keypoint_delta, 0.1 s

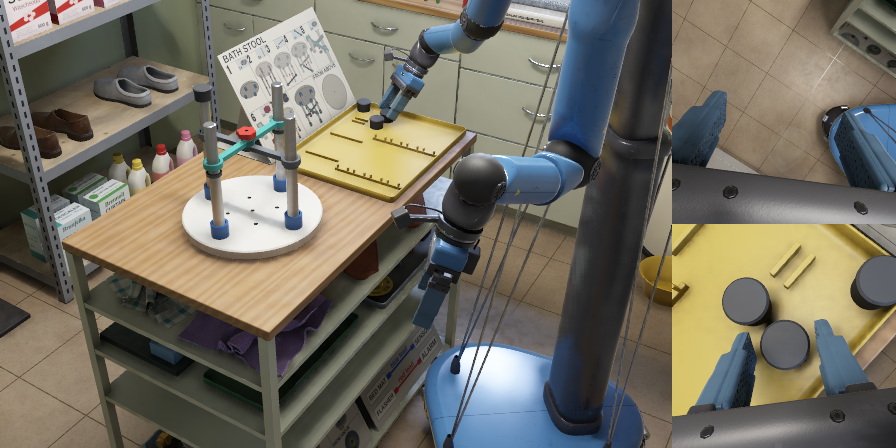R 140 1012 2067, -52 83 -17, -32 0 95, 52. L 136 816 995, -30 95 -7, 17 12 98, 94. Base. Camera 1047, 0 56 83, 100 1 0

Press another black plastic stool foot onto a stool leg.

R498506500487500537513501462 L500500500 B500500500
